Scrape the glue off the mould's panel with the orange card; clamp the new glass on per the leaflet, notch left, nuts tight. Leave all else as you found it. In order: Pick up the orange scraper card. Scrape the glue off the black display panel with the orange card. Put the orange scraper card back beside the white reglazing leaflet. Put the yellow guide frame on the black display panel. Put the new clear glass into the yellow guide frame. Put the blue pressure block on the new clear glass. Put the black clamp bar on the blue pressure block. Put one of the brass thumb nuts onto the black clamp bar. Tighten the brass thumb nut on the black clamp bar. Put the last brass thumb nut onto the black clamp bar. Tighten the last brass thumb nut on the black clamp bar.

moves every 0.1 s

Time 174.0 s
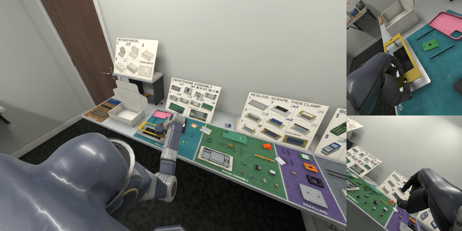C540 R618622260503557582502418557008t515530625i516563625m506544574r490540566l479539560e548637213 L483652383505599511590500457013t518473607i518435608m507455563r490457556l478458551e490631294 E540540

L499508499
L499502499
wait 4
L499499500
hold
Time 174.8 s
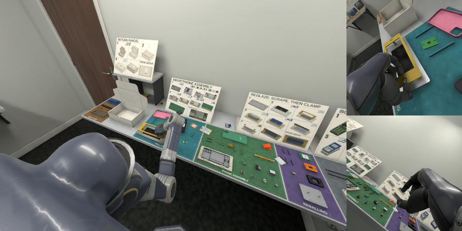C540 R618622260503557582502418557008t515530625i516563625m506544574r490540566l479539560e548637213 L483654384505599511590500457013t518473607i518435608m507455563r490457556l478458551e489631293 E540540

hold
hold
L499500499501500498500
L499501499501501497500
hold
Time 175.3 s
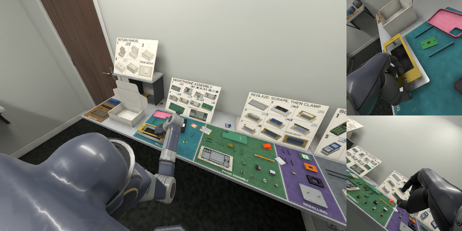C540 R618622260503557582502418557008t515530625i516563625m506544574r490540566l479539560e548637213 L483655384508599512590498456013t518473607i518435608m507455563r490457556l478458551e489631293 E540540

hold
hold
L500501499
L500502498
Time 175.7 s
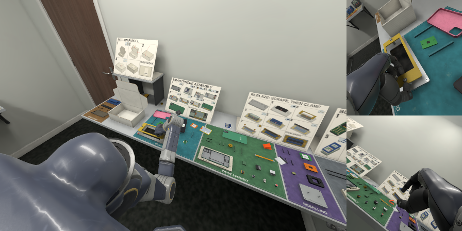C540 R618622260503557582502418557008t515530625i516563625m506544574r490540566l479539560e548637213 L483655383508599512590498456013t518473607i518435608m507455563r490457556l478458551e489631293 E540540

hold
L498500499
L499500499
L500501499
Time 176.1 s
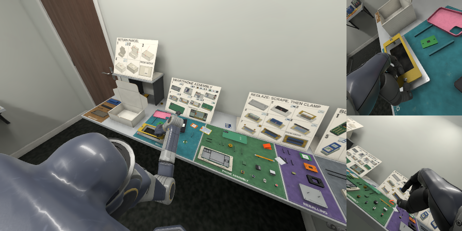C540 R618622260503557582502418557008t515530625i516563625m506544574r490540566l479539560e548637213 L483656383508599512590498456013t518473607i518435608m507455563r490457556l478458551e488632292 E540540

hold
L499500500
L499500500
L500500499
L500500499
L499500499
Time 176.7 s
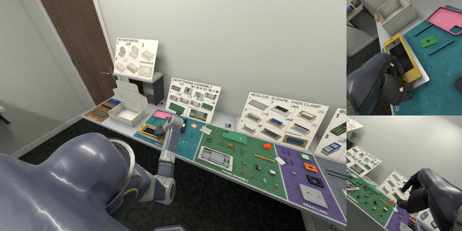C540 R618622260503557582502418557008t515530625i516563625m506544574r490540566l479539560e549637213 L483656383508599512590498456013t518474607i518435608m507455563r490457556l478458551e488632292 E540540

L499501499
L500501499
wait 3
L499499499
hold
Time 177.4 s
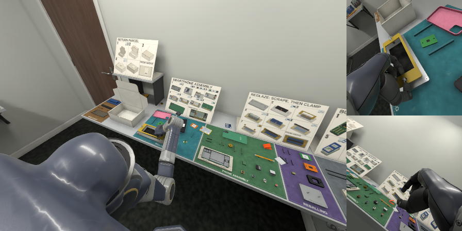C540 R618622260503557582502418557008t515530625i516563625m506544574r490540566l479539560e548637213 L483657383508599512590498456013t518474607i518435608m507455563r490457556l478458551e488632292 E540540

hold
L500500499
hold
L499499500
L500499499
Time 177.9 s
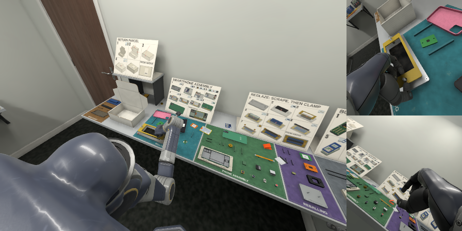C540 R618622260503557582502418557008t515530625i516563625m506544574r490540566l479539560e548637213 L483657383508599512590498456013t518474607i518435608m507455563r490457556l478458551e488632292 E540540

hold
hold
L499499500
L500499499500501500500
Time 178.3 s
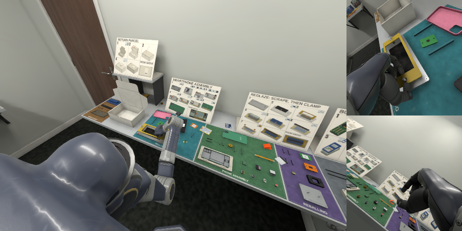C540 R618622260503557582502418557008t515530625i516563625m506544574r490540566l479539560e548637213 L483657383508599512590498456013t518474607i518435608m507455563r490457556l478458551e488632292 E540540

hold
hold
L499500500
L499500499500499500500
L500499499
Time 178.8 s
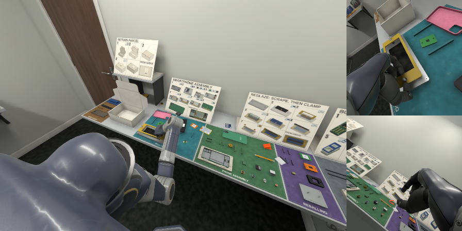C540 R618622260503557582502418557008t515530625i516563625m506544574r490540566l479539560e548637213 L483657383508599512590498456013t518474607i518435608m507455563r490457556l478458551e488632292 E540540

hold
hold
hold
L499500499
L499501499
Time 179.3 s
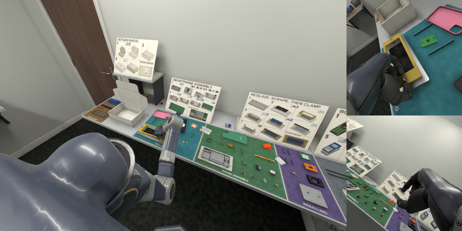C540 R618622260503557582502418557008t515530625i516563625m506544574r490540566l479539560e548637213 L483657383508599512590498456013t518474607i518435608m507455563r490457556l478458551e488632292 E540540

L499502498
L499502499
L500503499
L500504499
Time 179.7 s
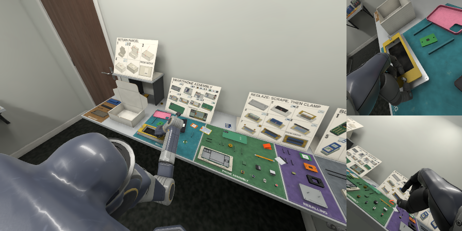C540 R618622260503557582502418557008t515530625i516563625m506544574r490540566l479539560e548637213 L483658383508599512590498456013t518474607i518435608m507455563r490457556l478458551e488632292 E540540

L500506499
L500507499501500501500
L500508499501500502500t500494496
L500508499501500502500
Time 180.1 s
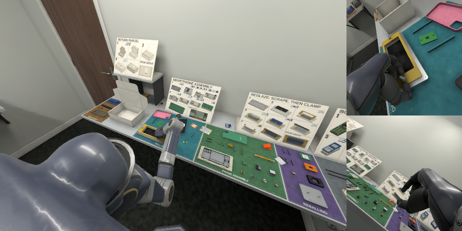C540 R618622260503557582502418557008t515530625i516563625m506544574r490540566l479539560e548637213 L483661383506599512590500456013t518474608i518435608m507455563r490457556l478458551e487632291 E540540

hold
L500501498
hold
hold
L500500499499500499500
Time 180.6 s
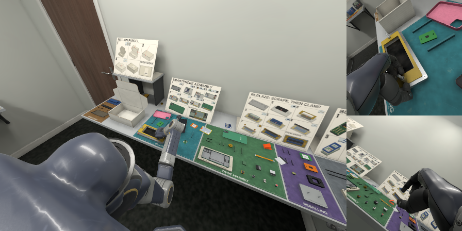C540 R618622260503557582502418557008t515530625i516563625m506544574r490540566l479539560e549637213 L483663383505599513590501456013t518474608i518435607m507455563r490457556l478458551e487633290 E540540

L500500499499500498500
L500499499499500497500
L500499499499500497500
L500499499499500498500
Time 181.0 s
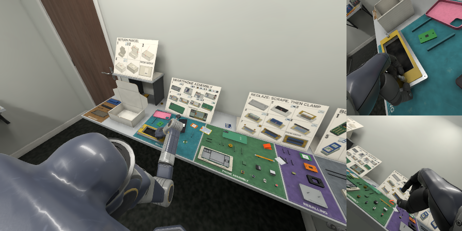C540 R618622260503557582502418557008t515530625i516563625m506544574r490540566l479539560e549637213 L483663383509599511590497456013t518474608i518435607m507455563r490457556l478458551e487632291 E540540

L500499499499500498500
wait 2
Lt500495498i501506498
Lt500498499i500502499
Lt500501500i500499500
Lt500503500i500498500
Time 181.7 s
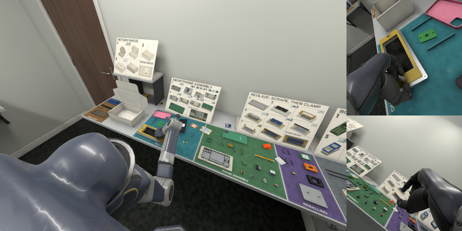C540 R618622260503557582502418557008t515530625i516563625m506544574r490540566l479539560e549637213 L483662383510599511590496456013t518474608i518435607m507455563r490457556l478458551e487632291 E540540

Lt500504500i500497500
Lt499506500i499494500m500501502r500501501l500501501
Li499493500m500501505r501503503
Lt499503499i499494500m500502507r500502506l500501504
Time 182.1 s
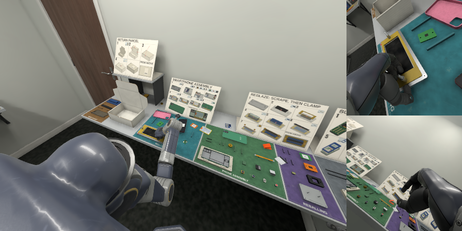C540 R618622260503557582502418557008t515530625i516563625m506544574r490540566l479539560e548637214 L483662383510599511590495456022t517480608i517429607m507456565r490459557l478459551e487632291 E540540

Lt499501499m500501507r500501504
Lm500500505r500500503l501501506
Lm500499503r500499504l501501504
Ll501501504
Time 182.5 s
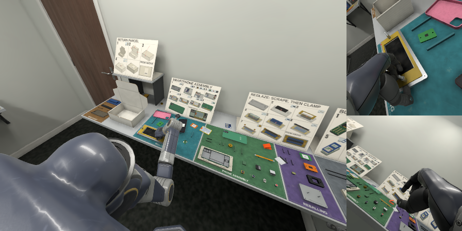C540 R618622260503557582502418557008t515530625i516563625m506544574r490540566l479539560e548637214 L483662383510599511590495456025t516481607i517425607m507457573r490460563l478461558e487632291 E540540

L499498499m500500501r500500502
L499496499r500500502
L499494499
L500487499r500500501
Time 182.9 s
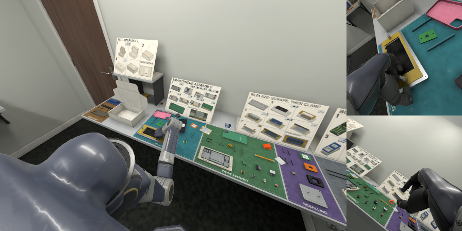C540 R618622260503557582502418557008t515530625i516563625m506544574r490540566l479539560e548637213 L483661383510599510590495456025t516481607i517425607m507457574r490459566l479461560e487632291 E540540

L500481500
L499478500
L499478499
L499479499
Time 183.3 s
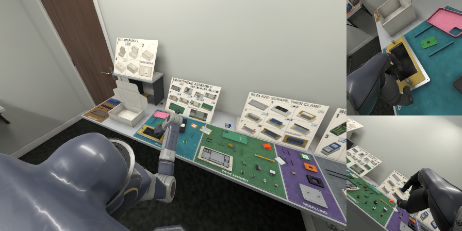C540 R618622260503557582502418557008t515530625i516563625m506544574r490540566l479539560e548637213 L483652383510599511590495456025t516481607i517425607m507457574r490460566l479461560e489631294 E540540

L499482499
L500489499
hold
hold
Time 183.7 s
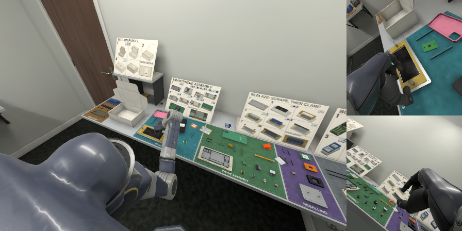C540 R618622260503557582502418557008t515530625i516563625m506544574r490540566l479539560e548637213 L483647383510599511590495456025t516481607i517425607m507457574r490460566l479461560e490630296 E540540

L499500500
L499497500
L499485499
L499474499
L499480499
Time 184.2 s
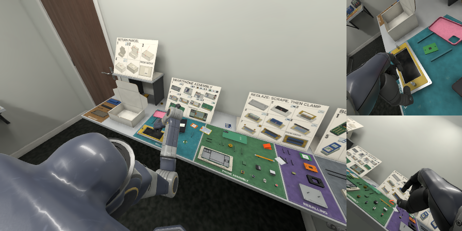C540 R618622260503557582502418557008t515530625i516563625m506544574r490540566l479539560e548637213 L483642383510599511590495456025t516481607i517425607m507457574r490460566l479461560e492629298 E540540

hold
hold
hold
B500502501
B499510504
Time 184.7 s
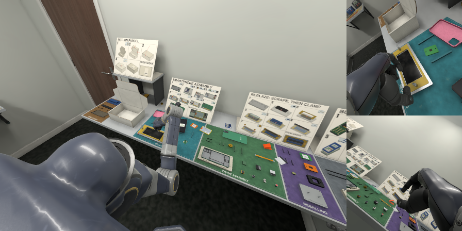C540 R618622260503557582502418557008t515530625i516563625m506544574r490540566l479539560e548637214 L483640383510599511590496456025t516481607i517425607m507457574r490460566l479461560e492628299 E540540

B497521509
B495531515
B493541520
B492549523
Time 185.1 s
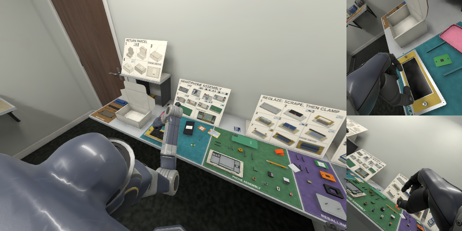C540 R617622260502557582502418557008t515530625i516563625m506544574r490540566l479539560e547637214 L482640384510599511590496456025t516481607i517425607m507457574r490460566l479461560e491628299 E540540

B491555525
B490560528
B489563529
B489564530
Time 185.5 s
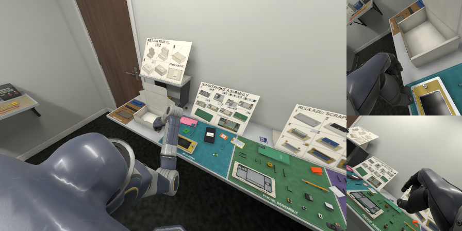C540 R618622260503557582502418557008t515530625i516563625m506544574r490540566l479539560e548637213 L483640383510599511590496456025t516481607i517425607m507457574r490460566l479461560e492628298 E540540

B490563530
B490560528
B491555526
B492549523
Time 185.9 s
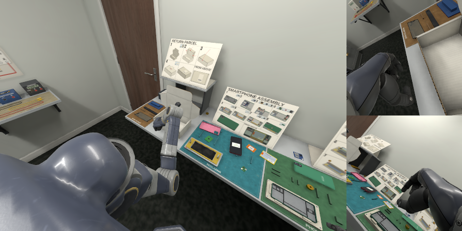C540 R618621260503558582502418557008t515530625i516563625m506544574r490540566l479539560e549637213 L483640383510599510590495456025t516481607i517425607m507457574r490460566l479461560e493628298 E540540

B493541519
L502498498 B495532515
B497522510
B498511505
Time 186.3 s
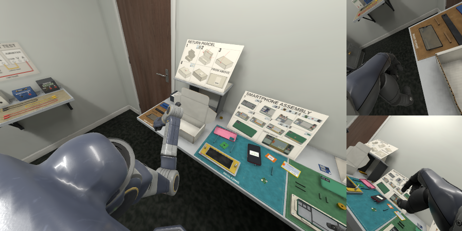C540 R619621260503557582502418557008t515530625i516563625m506544574r490540566l479539560e550637213 L484640383511599510590495456025t516481607i517425607m507457574r490460566l479461560e494628298 E540540

hold
hold
hold
hold
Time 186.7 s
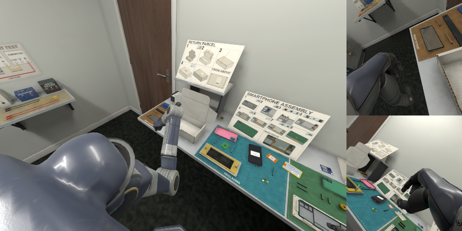C540 R618622260503557582503418557008t515530625i516563625m506544574r490540566l479539560e548637214 L483640383510599511590496456025t516481607i517425607m507457574r490460566l479461560e492628299 E540540

hold
hold
hold
hold
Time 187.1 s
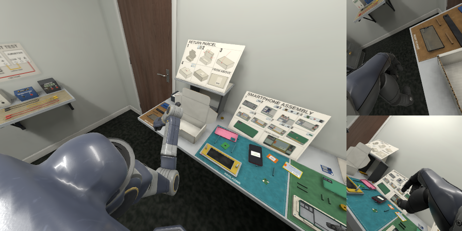C540 R618622260503557582502418557008t515530625i516563625m506544574r490540566l479539560e549637213 L483640383510599510590495456025t516481607i517425607m507457574r490460566l479461560e493628298 E540540

L498500504499505502500t499505502i498495503
L496501509498510505500t499509509i498490510
L495502513497513507500t499508508
L495502515497515508500
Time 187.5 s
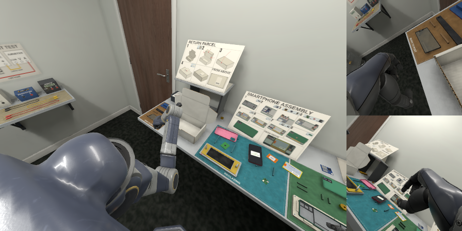C540 R618622260503557582502418557008t515530625i516563625m506544574r490540566l479539560e548637213 L482641387505600507584500445037t515489614i515416616m507457574r490460566l479461560e492628300 E540540

L495502516497516508500t499502502
L494502516497516508500t500501501
L494503516497516509500
L494503516498516509500
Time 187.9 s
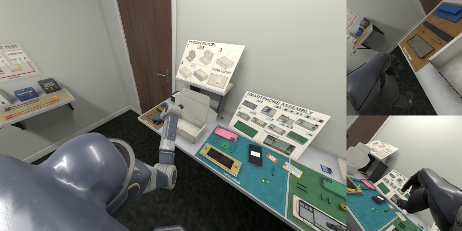C540 R618622260503557582502418557008t515530625i516563625m506544574r490540566l479539560e548637213 L479642394493600501567506426040t515491616i515415617m507457574r490460566l479461560e490627304 E540540

L494502516498516508500
L494502516498516508500
L494503516498516509500
L494503516498516509500
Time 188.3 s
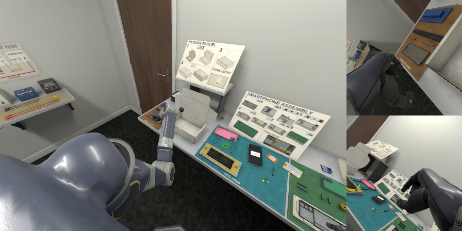C540 R618622260503557582502418557008t515530625i516563625m506544574r490540566l479539560e548637213 L476643402480598501546510412040t515491616i515415617m507457574r490460566l479461560e488626306 E540540

L494503516499516508500
L494503516499516508500
L494503515499516509500
L494502516499516509500
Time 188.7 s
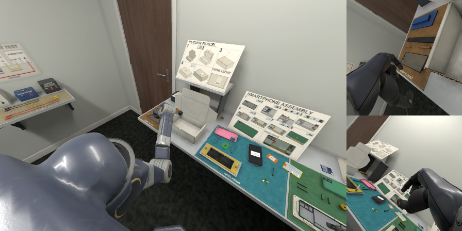C540 R618622260503557582502418557008t515530625i516563625m506544574r490540566l479539560e548637213 L473645409467594505522512403040t515491616i515415617m507457574r490460566l479461560e485626308 E540540

L493503516499516509500
L494503515499516509500
L494503515499516509500
L493503515500516508500
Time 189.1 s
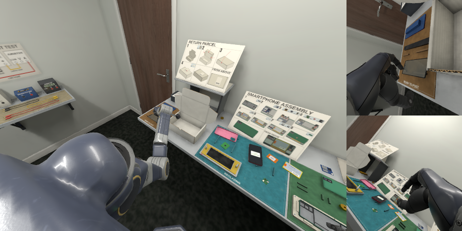C540 R618622260503557582502418557008t515530625i516563625m506544574r490540566l479539560e548637213 L470646417456589512496511401040t515491616i515415617m507457574r490460566l479461560e482625311 E540540

L494503515500516508500
L494503515500516509500
L493502515500516509500
L493503514500516509500
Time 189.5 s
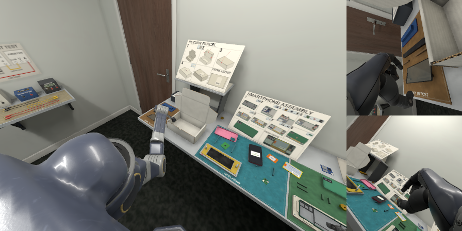C540 R618622260503557582502418557008t515530625i516563625m506544574r490540566l479539560e548637213 L467648424449583523471508405040t515491616i515415617m507457574r490460566l479461560e479624313 E540540

L494503513500516509500
L494503513501517509500
L494502514501517508500
L493503513501515508500
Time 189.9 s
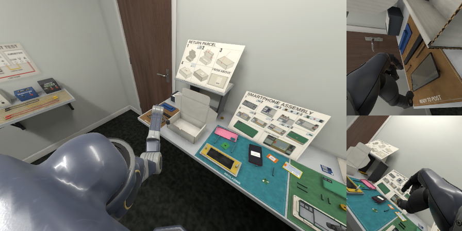C540 R618622260503557582502418557008t515530625i516563625m506544574r490540566l479539560e548637213 L465649431445576536447503415040t515491616i515415617m507457574r490460566l479461560e474623316 E540540

L494502510501512507500
L496501506500509505500
L498499503500505503500
hold
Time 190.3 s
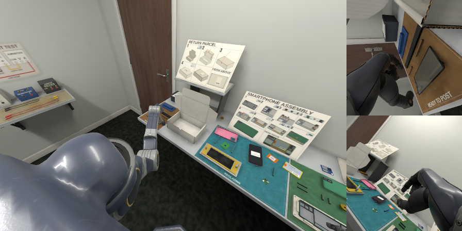C540 R618622260503557582502418557008t515530625i516563625m506544574r490540566l479539560e549637213 L463650435445571544436498423040t515491616i515415617m507457574r490460566l479461560e471622318 E540540

hold
hold
hold
L500499498
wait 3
L502511499495500504500
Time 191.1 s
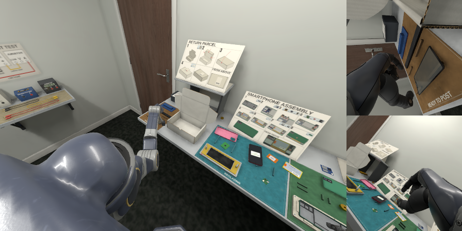C540 R618622260503557582502418557008t515530625i516563625m506544574r490540566l479539560e549637213 L463650435445571544436498423040t515491616i515415617m507457574r490460566l479461560e471622318 E540540

L504523499491500508500
L504524499492500508500
L503520499495500505500
L501516498
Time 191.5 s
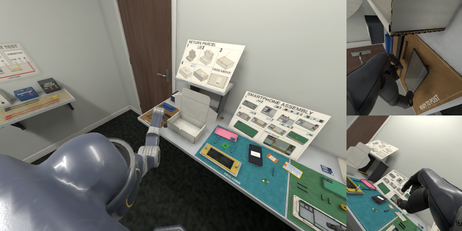C540 R618622260503557582502418557008t515530625i516563625m506544574r490540566l479539560e548637213 L464660435438569536437483424040t515491616i515415617m507457574r490460566l479461560e473619321 E540540

L500511498
hold
L500503498
hold
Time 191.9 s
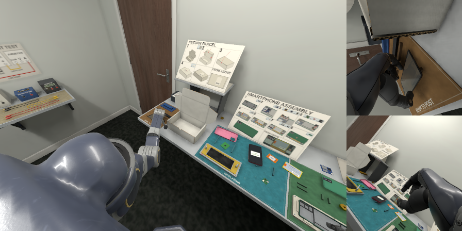C540 R618622260503557582502418557008t515530625i516563625m506544574r490540566l479539560e548637214 L464662435438569537437483424039t515491616i514416617m507457574r490460566l479461560e473619321 E540540

Li501499501
hold
L499503498501500499500
L498503498502500498500i502498501
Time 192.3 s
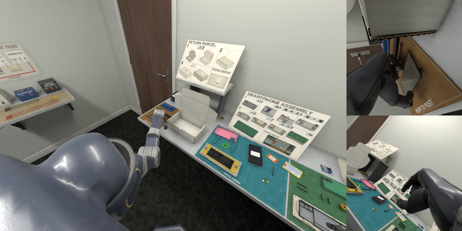C540 R618622260503557582502418557008t515530625i516563625m506544574r490540566l479539560e548637214 L464662435438569538437485424039t515491616i514417617m507457574r490460566l479461560e473620321 E540540

L498503498501500498500
Li502497500
hold
hold
Lt500495493i500504493
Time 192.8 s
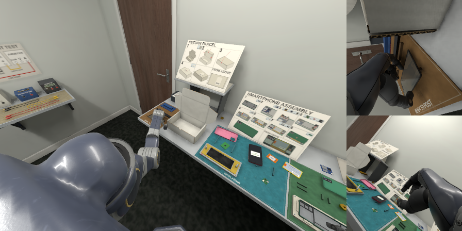C540 R618622260503557582502418557008t515530625i516563625m506544574r490540566l479539560e549637214 L464662435439569539437487424039t515491616i515416617m507457574r490460566l479461560e472620320 E540540

hold
Lt500497498i500502500
Lt501497503i501506503m500500499r500500499l500500499
Lt501493503i502511502m500500497r500500497l501500497
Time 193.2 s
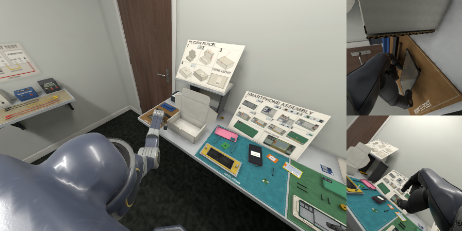C540 R618622260503557582502418557008t515530625i516563625m506544574r490540566l479539560e548637213 L464663435439570538437486424036t515488612i515417614m507457574r490460566l479461559e472620320 E540540

Lt501491501i502511499
Lt501490499i502511497m500500497r500500497l501499497
Li501511497m500500497r500500497l501500497
Lm500500497r500500497l500500498
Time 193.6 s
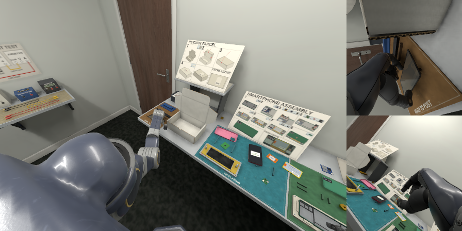C540 R618622260503557582502418557008t515530625i516563625m506544574r490540566l479539560e548637213 L464663435439570538437486424036t514488614i515418614m507456569r490460562l479461556e472620320 E540540

Lm500500497r500500497l500500498
L499501499
L499500499m500500497r500499497l500499498
L499498499
L499496499
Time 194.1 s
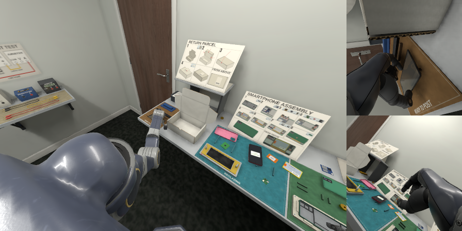C540 R618622260503557582502418557008t515530625i516563625m506544574r490540566l479539560e548637213 L464663435439570538437486424036t515488614i514418614m507456565r490459558l479460552e472620320 E540540

L499495499t501489498i502510498m500499498r499499499l500499499
L500493499
L500492499
L500490499r500499499l500499499
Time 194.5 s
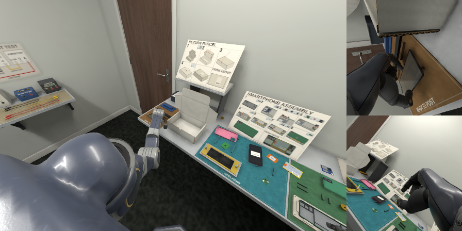C540 R618622260503557582502418557008t515530625i516563625m506544574r490540566l479539560e549637213 L464661435439570538437486424036t515488614i515418614m507455563r490458557l478459552e472620320 E540540

L500485499
L500480499
L500477499
L500480499
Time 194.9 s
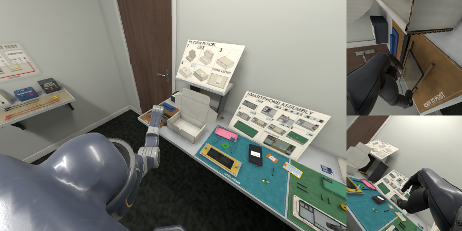C540 R618622260503557582502418557008t515530625i516563625m506544574r490540566l479539560e549637213 L464653435439570538437486424036t515488614i515418614m507455563r490458556l478458551e473620320 E540540

hold
L500497499
hold
hold
